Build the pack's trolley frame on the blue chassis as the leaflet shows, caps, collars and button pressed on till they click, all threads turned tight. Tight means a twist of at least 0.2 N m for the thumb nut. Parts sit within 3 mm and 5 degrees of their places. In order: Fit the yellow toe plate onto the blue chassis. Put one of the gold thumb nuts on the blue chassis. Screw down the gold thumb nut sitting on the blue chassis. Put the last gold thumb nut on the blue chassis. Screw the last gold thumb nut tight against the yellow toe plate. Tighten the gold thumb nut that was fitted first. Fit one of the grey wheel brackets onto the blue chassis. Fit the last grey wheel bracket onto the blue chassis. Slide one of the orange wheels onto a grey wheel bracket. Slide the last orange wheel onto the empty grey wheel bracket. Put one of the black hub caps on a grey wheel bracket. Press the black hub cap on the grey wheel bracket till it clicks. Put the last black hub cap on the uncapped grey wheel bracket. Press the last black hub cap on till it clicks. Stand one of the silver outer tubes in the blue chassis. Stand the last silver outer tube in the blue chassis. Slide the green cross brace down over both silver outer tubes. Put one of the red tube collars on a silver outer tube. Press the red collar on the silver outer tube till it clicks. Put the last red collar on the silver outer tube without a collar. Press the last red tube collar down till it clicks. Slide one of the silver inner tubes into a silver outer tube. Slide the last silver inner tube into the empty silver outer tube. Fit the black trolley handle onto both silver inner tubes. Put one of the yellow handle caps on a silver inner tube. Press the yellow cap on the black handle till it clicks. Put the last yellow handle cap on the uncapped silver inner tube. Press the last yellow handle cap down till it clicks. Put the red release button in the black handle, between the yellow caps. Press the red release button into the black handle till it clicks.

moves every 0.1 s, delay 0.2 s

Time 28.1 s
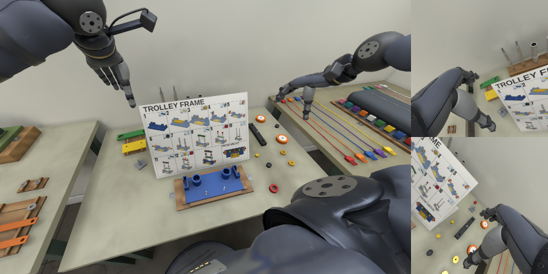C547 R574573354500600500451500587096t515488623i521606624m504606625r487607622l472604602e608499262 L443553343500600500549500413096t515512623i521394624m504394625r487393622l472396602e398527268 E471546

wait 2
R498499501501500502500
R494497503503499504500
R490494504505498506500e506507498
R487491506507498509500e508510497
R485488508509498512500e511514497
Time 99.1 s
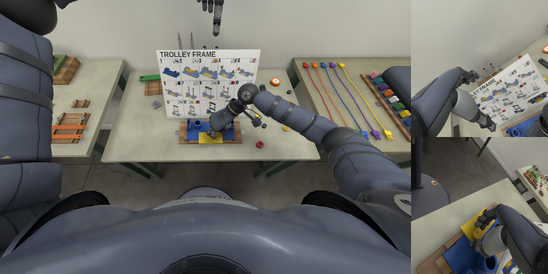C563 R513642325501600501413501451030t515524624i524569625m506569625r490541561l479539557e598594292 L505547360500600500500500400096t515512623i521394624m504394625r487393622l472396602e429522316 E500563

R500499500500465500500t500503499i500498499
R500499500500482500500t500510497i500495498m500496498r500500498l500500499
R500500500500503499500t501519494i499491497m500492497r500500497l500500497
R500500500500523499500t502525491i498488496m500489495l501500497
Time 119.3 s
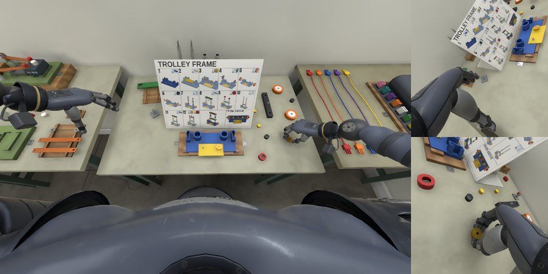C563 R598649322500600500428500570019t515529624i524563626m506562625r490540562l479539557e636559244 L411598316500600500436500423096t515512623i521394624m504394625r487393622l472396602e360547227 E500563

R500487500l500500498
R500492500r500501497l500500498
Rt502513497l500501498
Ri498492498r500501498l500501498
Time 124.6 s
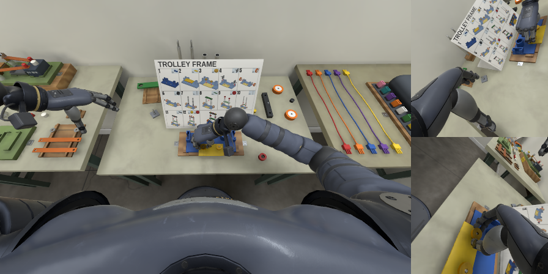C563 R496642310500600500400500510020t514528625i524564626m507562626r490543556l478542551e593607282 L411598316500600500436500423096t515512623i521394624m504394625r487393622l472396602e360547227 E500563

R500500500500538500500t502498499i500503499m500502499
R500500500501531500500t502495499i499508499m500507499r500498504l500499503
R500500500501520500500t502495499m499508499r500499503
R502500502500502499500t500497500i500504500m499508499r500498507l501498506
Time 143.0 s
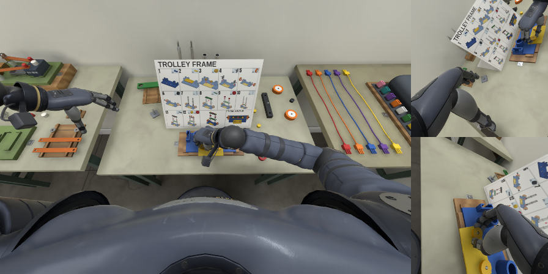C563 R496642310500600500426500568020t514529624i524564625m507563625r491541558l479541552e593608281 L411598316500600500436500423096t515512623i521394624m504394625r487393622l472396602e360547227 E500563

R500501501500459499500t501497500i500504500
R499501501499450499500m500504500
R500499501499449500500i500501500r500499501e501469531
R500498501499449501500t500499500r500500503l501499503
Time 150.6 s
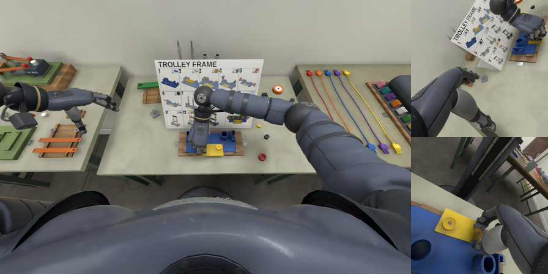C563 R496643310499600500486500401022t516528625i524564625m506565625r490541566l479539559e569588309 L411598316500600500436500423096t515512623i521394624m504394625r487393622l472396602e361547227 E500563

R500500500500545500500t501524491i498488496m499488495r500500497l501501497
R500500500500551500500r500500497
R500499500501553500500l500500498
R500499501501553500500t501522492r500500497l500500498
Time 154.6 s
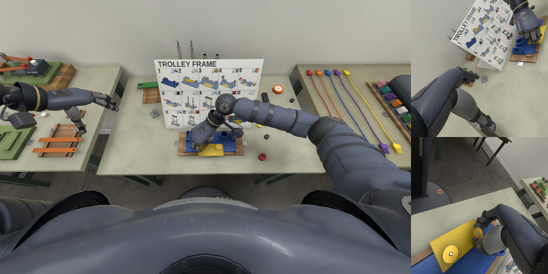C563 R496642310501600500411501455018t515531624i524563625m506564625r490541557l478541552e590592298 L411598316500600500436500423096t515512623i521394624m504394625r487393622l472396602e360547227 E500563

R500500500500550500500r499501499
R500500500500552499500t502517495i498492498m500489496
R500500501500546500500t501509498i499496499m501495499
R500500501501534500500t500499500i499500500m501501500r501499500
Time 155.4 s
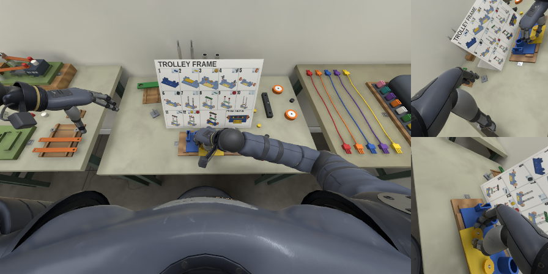C563 R496642310500600501428499570021t514529624i524564625m507566626r490541556l478542551e592609280 L411598316500600500436500423096t515512623i521394624m504394625r487393622l472396602e361547227 E500563

R500501501499450499500i500502500m500503499
R500500501499449500500t500498500r500500503l500499501
R500499501499449501500r500499504l501498505e490477528
R500499501499448501500t501498500r499501505l500499503
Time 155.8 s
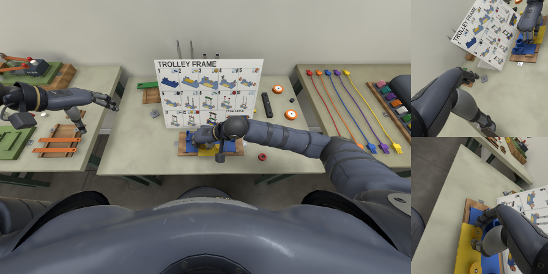C563 R496643310501600500403501522027t515526624i524568625m506569626r491541556l478542551e597598289 L411598316500600500436500423096t515512623i521394624m504394625r487393622l472396602e360547227 E500563

R499499500499447501500i500501500r499499506l501499506
R499499500499447501500l500499504
R499499500500447500500t500504500i500496500m500496500r500499504l501499505
R500499500500447500500
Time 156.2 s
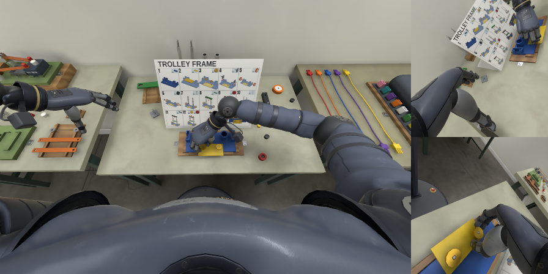C563 R496643310501600501410501457030t515525624i524569625m506570625r490541561l478540554e589590300 L411597316500600500436500423096t515512623i521394624m504394625r487393622l472396602e360547227 E500563

R500499500499454500500m500496500
R500499500499466500500t500503500i500496500m500496500
Rt500501500i499500500m500499500
R500500500500505499500t501510498i499496499m500496499r500500498l500500498
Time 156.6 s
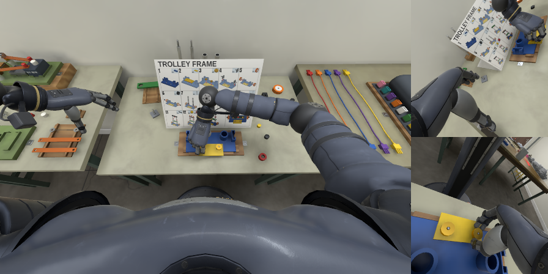C563 R496642310500600500474500404023t515528624i524565625m506566625r490540566l479539560e573587309 L411597316500600500436500423096t515512623i521394624m504394625r487393622l472396602e361547227 E500563

R500500500501525499500t501520493i498492497m499492496r500500497e521502494
R501500500501542500500t502524491i499489496m499490495l501500497
R501500500500550500500t502522492r500500497l501500497
R500500500500552500500t503523492i499488496m500489496r500500497
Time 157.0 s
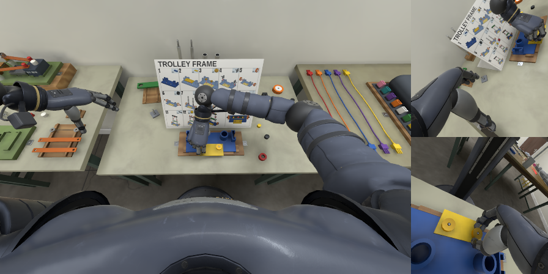C563 R496642310501600500471501404020t515530624i523564625m506564625r490540564l479539558e573587309 L411598316500600500436500423096t515512623i521394624m504394625r487393622l472396602e361547227 E500563

R500500500500552501500i498488497l500500498
R500500500500551501500t503519494i498490498m500490497r500500497l500500498
R500500500500550500500t503516495i498492498m500492497l500500498e524514473
R500500500500550500500t503518494i498490497m500491496r500501497l500501498e514524469
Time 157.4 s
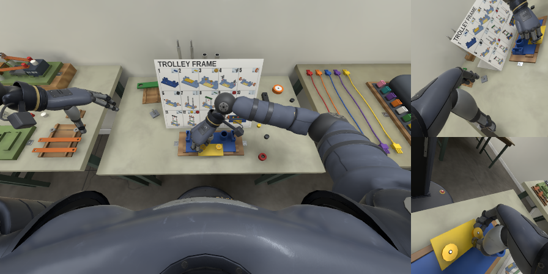C563 R496642310501600500413501451018t514531623i524563625m506564624r490540561l479539555e590591300 L411597316500600500436500423096t515512623i521394624m504394625r487393622l472396602e360547227 E500563

R500500500500551500500t503520493i498489496m500490496l500501498
R500500501500552500500l500501498
R500500501501548500500t501512497i499494498m499494498l500500499
R500500501501537499500t500502500i500499500m500499500r500500501l500499501
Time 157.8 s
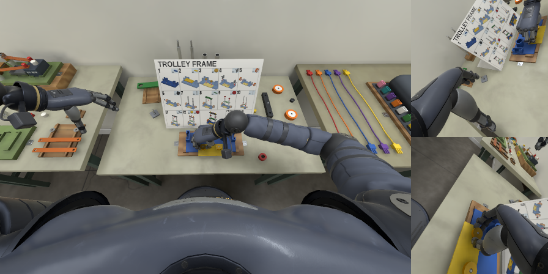C563 R496642309500600499403500524019t515530624i524563625m507564625r490540558l479540553e597599287 L411597316500600500436500423096t515512623i521394624m504394625r487393622l472396602e360547227 E500563

R500500502500521499500t500499500i500502500m500501500
R501500502500499499500t501498500i500503501m500503500
R501501503500479499500t501497499i500504500m499504499
R501501502500461500500t500497500i500504500
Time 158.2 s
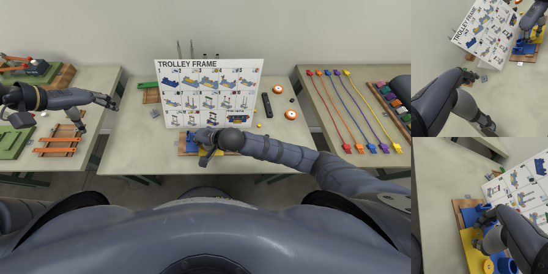C563 R496642309500600500427500569020t514529624i524564625m507565625r490540558l478540553e592610279 L411597316500600500436500423096t515512623i521394624m504394625r487393622l472396602e360547227 E500563

R500501501500451500500m500504500
R500500501500449500500t500498500m500501500r500500502l501500502
R500499502499449500500t500498500i500501500e493473530
R500499501499448501500r499501504l500501504
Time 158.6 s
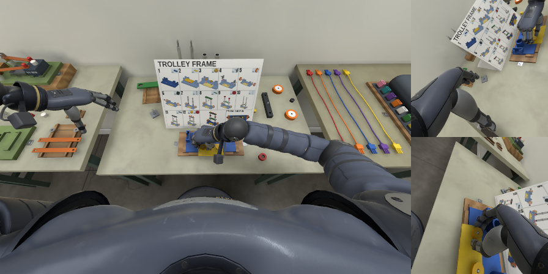C563 R496642309501600500404501528028t515526624i524568625m507569624r490540558l478539553e597600287 L411597316500600500436500423096t515512623i521394624m504394625r487393622l472396602e360547227 E500563

R500499501499447501500t500499501m500500501r500500504l500500503
R499499501499447501500r500500503l500500503
R499499500499447500500t500504500i500495500m500496500r500499504l500499503
R499499500500447500500t500505500m500495500
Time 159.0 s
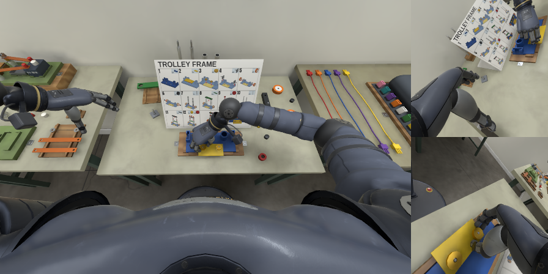C563 R496643310501600501412501453030t515524624i524569625m507569625r490541562l478540557e590591299 L411598316500600500436500423096t515512623i521394624m504394625r487393622l472396602e360547227 E500563

R500499500500451500500t500505500m500495500
R500499501500463500500t500504500i500497500m500496500
R500500501500478500500t501506498i499497499m500497498r500500499l501500499
R501500500500499500500t501513496i499494498m499494497r500500497l501500497
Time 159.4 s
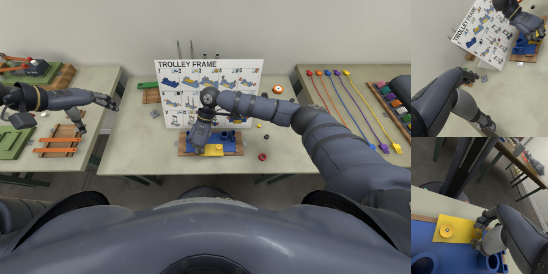C563 R496642310500600500470500405023t515527624i524565625m507565625r490540566l478539560e573588308 L411598316500600500436500423096t515512623i521394624m504394625r487393622l472396602e361547227 E500563

R501500500500520499500t501516495i498492498m499493497
R501500500500538499500r500500497e531505489
R500499500500548500500t502516495i499492498m500492497r500500497l501501497
R501499500500552501500t502517494i499491497m500490496
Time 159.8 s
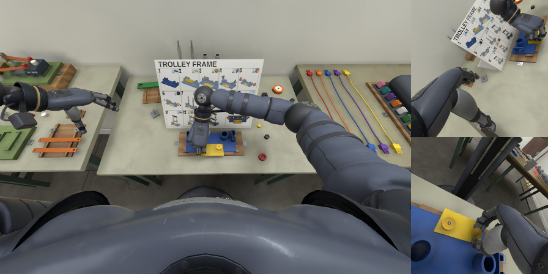C563 R496643310500600500475500403019t515530624i524563625m506564625r490540564l479539557e572588309 L411598316500600500436500423096t515512623i521394624m504394625r487393622l472396602e361547227 E500563

R501500500501553500500t503520494i499490497m500489496r500500497
R500500500501551500500t503522492i498489496m500488495r500500497l500500498
R500499500500550501500l500500498
R500499500500550501500t503521493m500490496r500501497l500500498e519521469
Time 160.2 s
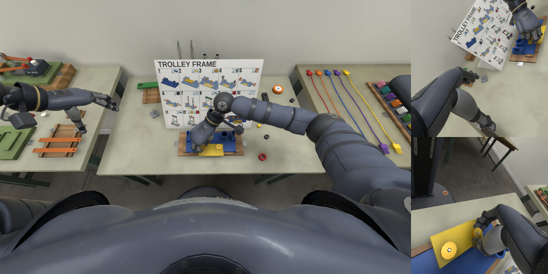C563 R496643310501600500416501446018t514531624i524563625m506564625r490540561l479540555e589591300 L411598316500600500436500423096t515512623i521394624m504394625r487393622l472396602e360547227 E500563

R500500500500550500500t503517494i498491497m500491496l500501498
R500500500500551500500t503518494e497533467
R500500500501551500500t502513496i498493498m500493497
R500499501501541500500t501505499i499498499m500498499l500500501
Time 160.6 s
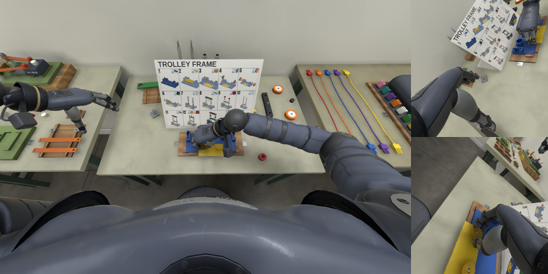C563 R496643310500600500402501518018t514531624i524563625m506564625r490540558l479540552e597599288 L411598316500600500436500423096t515512623i521394624m504394625r487393622l472396602e360547227 E500563

R500499501500528500500t500499500i500501500m500501500r500500501l500499501
R500500501500515499500t501498500i500502500m499502500
R501502502500506499500t502497500i500504500m499503500
Rt501496500i500504500m499503499
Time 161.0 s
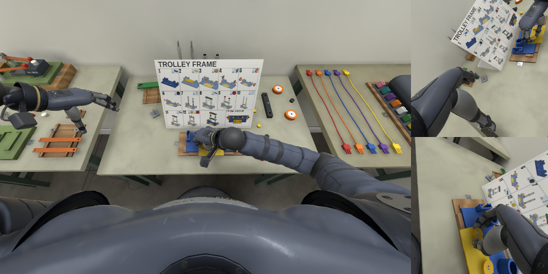C563 R496642310499600500428499570020t512529624i524563625m507565625r490541557l478540552e592611278 L411598316500600500436500423096t515512623i521394624m504394625r487393622l472396602e361547227 E500563

Rm499504499
R501502503499499499500
R501502503499493499500m498504500
R501502503499485499500m498504500
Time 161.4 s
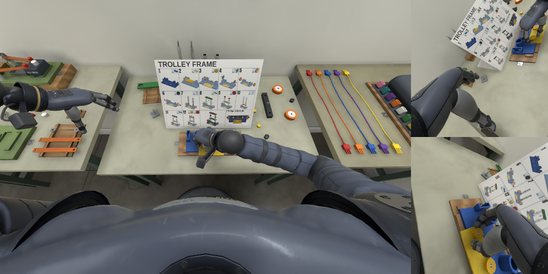C563 R496642309499600501432499573027t514525624i524567625m507567625r490541558l478540553e591612277 L411598316500600500436500423096t515512623i521394624m504394625r487393622l472396602e360547227 E500563

R500502503499473499500m498505500
R499501503499462499500
R500501502499458499500m500505501
R500500501499459500500t501501500i499499500m501499501r500500508l501499507
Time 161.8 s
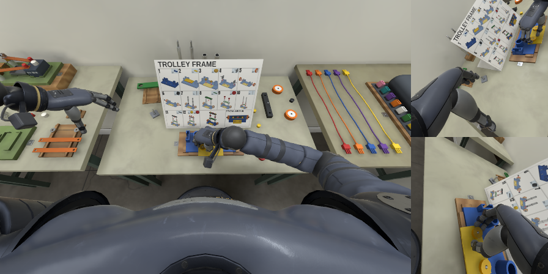C563 R496642310499600501417499556028t514525624i524568625m505568624r490541558l478540553e594608280 L411598316500600500436500423096t515512623i521394624m504394625r487393622l472396602e360547227 E500563

R500499500499467500500m501497501
R500499500499477500500m501496500
R500500500499488500500t501503500i500499500m500499500
Rt501512497i499495499m500496498r500500498l500501498
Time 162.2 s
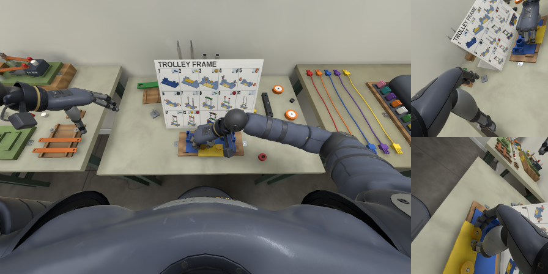C563 R496642310500600501400500503029t514525624i524567625m506570625r491540564l479539558e597597291 L411598316500600500436500423096t515512623i521394624m504394625r487393622l472396602e360547227 E500563

Rt501503500i500499500m500498500r499500500l500501500
Rt501508498i499496499m500494498r500500498l500501498
Rt502519494i499490497m500490497r500500497l500500498
R500500500500501500500t503529488i498484495m499486494
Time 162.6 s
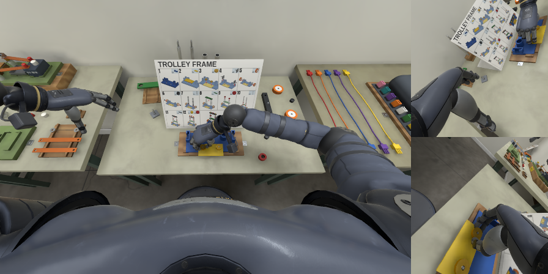C563 R496642310500600500400500492022t515530623i523566625m506566624r490540565l479539558e596595292 L411598316500600500436500423096t515512623i521394624m504394625r487393622l472396602e360547227 E500563

R500499500500507500500r500500497l501500498
R500499500500513500500t502521493i499487497m500491497r500500497l501501498
R500499500501516500500t503519494i499489497m501493498l501501498
R500500500501517500500r500500497l500500498
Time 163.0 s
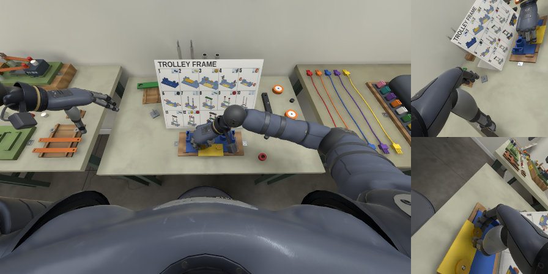C563 R496642310500600500400500496017t514532623i523565625m505563623r490540562l479540556e596596292 L411598316500600500436500423096t515512623i521394624m504394625r487393622l472396602e360547227 E500563

R500500500500517500500m500492497l500500498
R500500500500517500500
R500500500500517500500t504519493r500501498l500501498
R500500500500517500500
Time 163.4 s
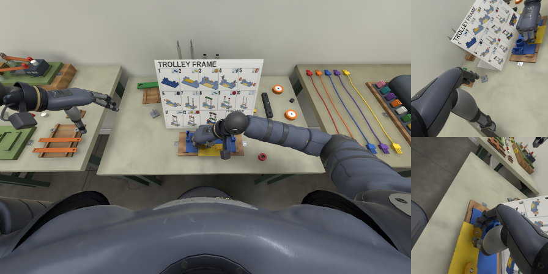C563 R496642310500600500402500521018t514531623i524565625m507564624r490540559l479540553e597599288 L411598316500600500436500423096t515512623i521394624m504394625r487393622l472396602e360547227 E500563

R500500500500517500500
R500500500500517500500r499501499l500501499
R500500500500517500500
R500500500500516499500
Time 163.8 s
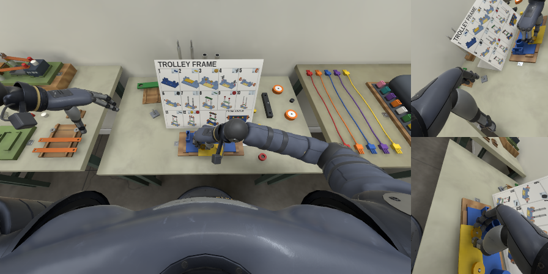C563 R496642310500600500411500545018t515531623i524564625m506563624r491541557l479541552e596604283 L411598316500600500436500423096t515512623i521394624m504394625r487393622l472396602e360547227 E500563

R500500500500510499500
Rt504521492i498488496m499492497r500501499
R500500501t505524491i497486496m499490496
R500500501500500500500t506527489i497485495m499488495
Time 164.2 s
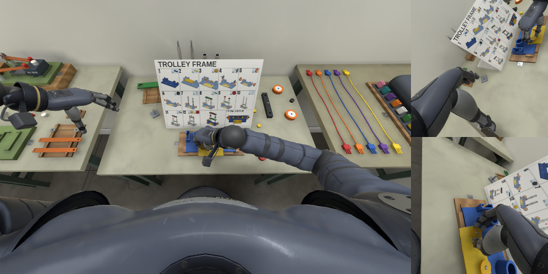C563 R496642310500600500423500563018t514531623i524564625m507563624r490542556l478542551e593609280 L411598316500600500436500423096t515512623i521394624m504394625r487393622l472396602e360547227 E500563

Rt506529487i497484494r500501500
Rt504522492i498488496m499491496
Rt501508498i499496499m500497499r499500500
Rt499499500i500501500m500501500r500499500
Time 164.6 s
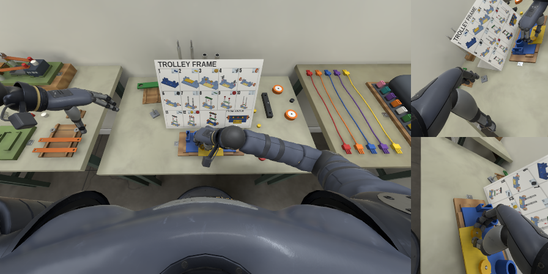C563 R496642310500600500423500563017t515531623i524564625m507563624r490543556l478542551e593609279 L411598316500600500436500423096t515512623i521394624m504394625r487393622l472396602e360547227 E500563

Rt500498500i500502500m500503500
Rt500497500i500503500m500504500
Rt500497500i500503500m500505500
Rm500505500
Rm500505500
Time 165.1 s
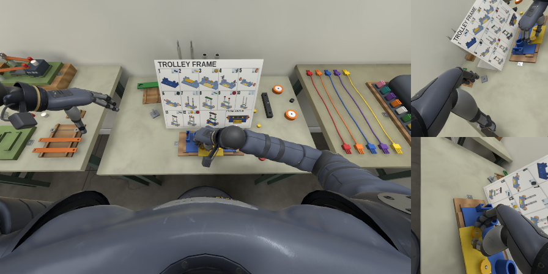C563 R496642310500600500423500563023t514528624i524567625m507564624r490542556l478542551e593609280 L411598316500600500436500423096t515512623i521394624m504394625r487393622l472396602e360547227 E500563

Rm500506500
hold
Rm500507501
hold
Rm500507501
Rm500508501
hold
R499500502499498500500m499509501
R498500502499490500500
R498501502500479499500e508483517
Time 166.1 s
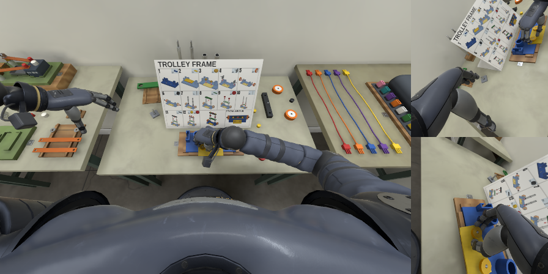C563 R496642310500600500423500564026t514526624i524569625m507566624r490542556l478542551e593609279 L411598316500600500436500423096t515512623i521394624m504394625r487393622l472396602e360547227 E500563

R499501502500465499500m500508501
R500500501499455500500t501500501i500498500m500501501r500498509l501497509
R501499501499459501500m500497501r500498510
R500499500499470501500m500496500
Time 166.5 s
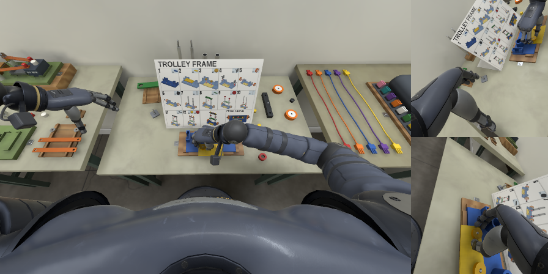C563 R496642310501600501411500545030t514526624i524569625m506574625r490542556l478542551e596602286 L411598316500600500436500423096t515512623i521394624m504394625r487393622l472396602e360547227 E500563

R499499499500483501500m500495500
Rt500503500i500499500m500499500
Rt500500499i500500501m500497500
Rt500503500i500497500m500497500
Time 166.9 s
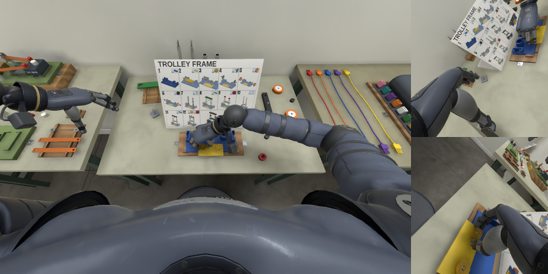C563 R496642310500600500400500492028t515526625i524567625m506571625r490540566l479539560e596594293 L411598316500600500436500423096t515512623i521394624m504394625r487393622l472396602e361547227 E500563

Rt500505500i500494500m500489500
Rt500504500i500493499m500495500
Rt500499500i500499500m500494500
Rt501511497i499494498m500496498r500500499l500500499
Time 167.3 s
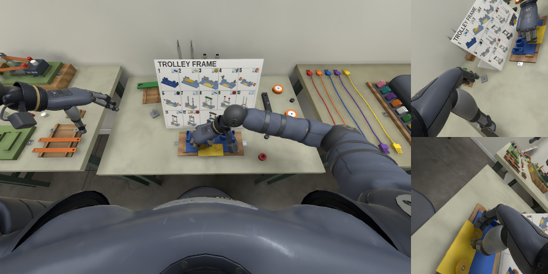C563 R496642310500600500400500492022t515529625i524565626m506566626r490540566l479539560e596594293 L411597316500600500436500423096t515512623i521394624m504394625r487393622l472396602e360547227 E500563

Rt502524492i498488496m500490495r500500497l500500497
R501500500500501500500t504535485i497482493m499485492l501500497
R501500500500506500500r500500497
R500500500500513500500i497481493m499485493r500500497l501501497
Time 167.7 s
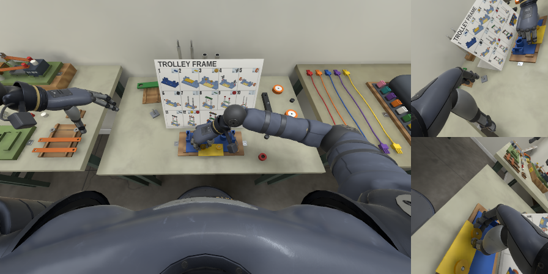C563 R496642310500600500400500492019t515530624i524564626m506563625r490540565l479539559e596594293 L411598316500600500436500423096t515512623i521394624m504394625r487393622l472396602e360547227 E500563

R500499500500517500500
R500499500500517500500r500500497
R500500500500517500500r500501497l500500498
R500500500500517500500
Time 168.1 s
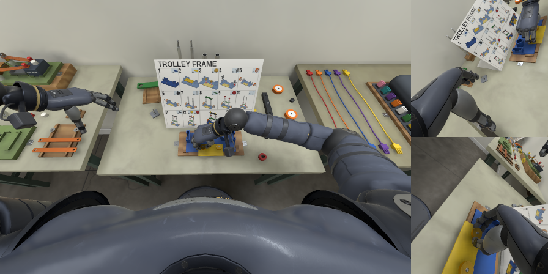C563 R496642310500600500400500508017t514531624i524563626m506562625r490540561l479540555e597596291 L411597316500600500436500423096t515512623i521394624m504394625r487393622l472396602e360547227 E500563

R500499500500517499500t506532486r500501498l500500498
R500500500500517499500
R500500500500517500500
R500499500500516500500r499501499l500501499
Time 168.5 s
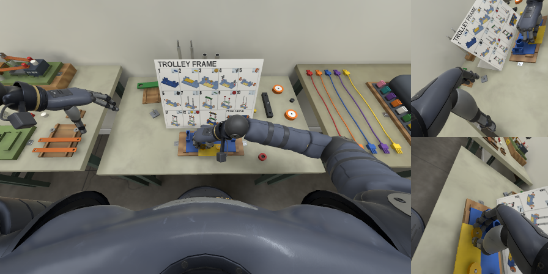C563 R496642310500600500406500533017t514531624i525563626m506562625r490541558l479540553e597600287 L411597316500600500436500423096t515512623i521394624m504394625r487393622l472396602e360547227 E500563

R500500500500516500500
R500500500500516500500
R500499500500511500500t506531487m500486494r500501499l500501499
hold
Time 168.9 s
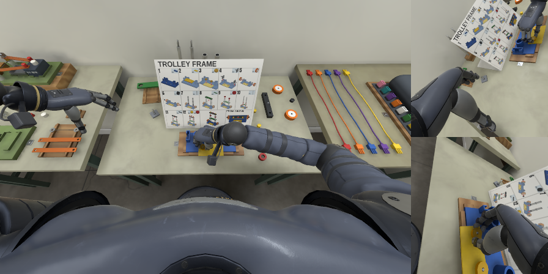C563 R496642310500600499417500556017t514531624i525563625m506562625r490542557l478541552e595605282 L411597316500600500436500423096t515512623i521394624m504394625r487393622l472396602e360547227 E500563

R500500501
Rt507530488i496483494
Rt506524491i497486495m499489495
Rt502510497i499495498m499496498
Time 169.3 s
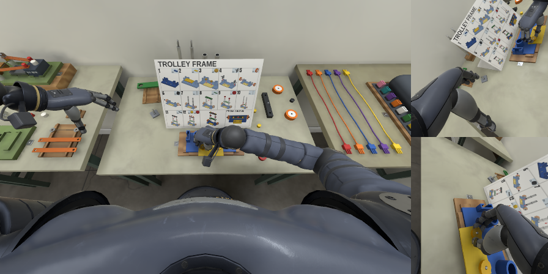C563 R496642310500600500423500563017t514531624i525563625m507563625r490542556l478542551e594607281 L411597316500600500436500423096t515512623i521394624m504394625r487393622l472396602e360547227 E500563

Rt499500500i501500500m500501500
Rt499498500i500502500m500502500
Rt500497500i500503500m500503500
Rt500497500i500504500m500505500
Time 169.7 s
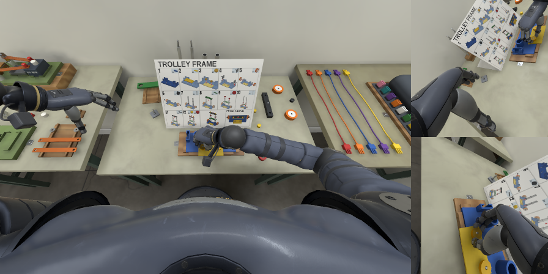C563 R496642310500600500422500563020t514529624i525564626m507563625r490543556l478542551e594607281 L411597316500600500436500423096t515512623i521394624m504394625r487393622l472396602e360547227 E500563

Rt501494500i499505500m500508500r500498503l500499501
Rt501496500i499503500m499509500r500498506l501498505
Rm499509500r500498506l500499504
Rt501500500m499509500r500500503l500499503
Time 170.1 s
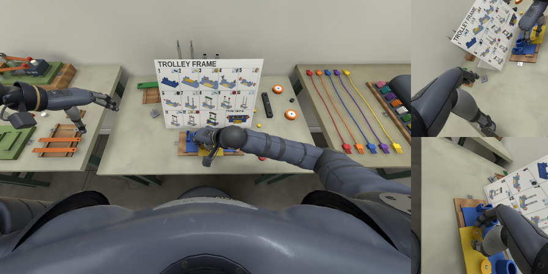C563 R496642310500600500423500563028t514525624i525569626m507565625r490541557l478541552e594607281 L411597316500600500436500423096t515512623i521394624m504394625r487393622l472396602e360547227 E500563

Rm499510501r500500502l501498503
Rr500500502
Rm499510501l501499503
Rm499511502r500500502
Rr500500502
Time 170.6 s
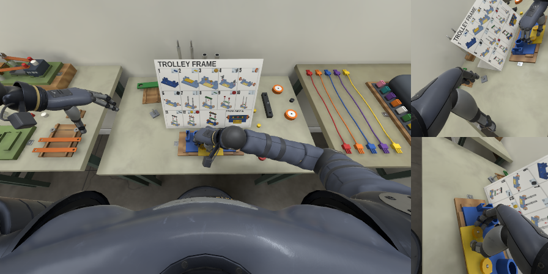C563 R496642309499600500422500563030t515524624i524570626m506567624r490540563l479538557e594607281 L411597316500600500436500423096t515512623i521394624m504394625r487393622l472396602e360547227 E500563

R498500503500499499500m499512502r500500502l500501501
R498500503500491499500
R498500503500481500500m500512502
R500502504499467499500
R501501501499455499500t500503500i500497500m500502500
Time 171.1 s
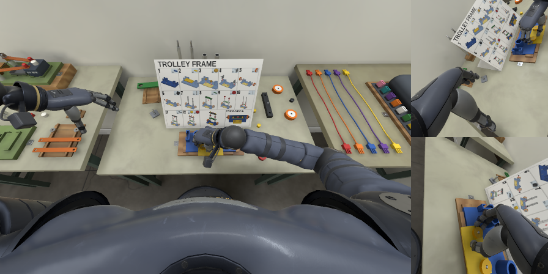C563 R496642309500600501419499559032t515524624i524570626m506572625r490540566l479539559e594606282 L411597316500600500436500423096t515512623i521394624m504394625r487393622l472396602e360547227 E500563

R501499501499459500500m500495499
R500499500499469501500t500502500i499498500m500497499
R499499499499482501500t501511497i499494498m500493498r500500499l500500499
Rt499500500i499500500m501495500r499500500l500500501
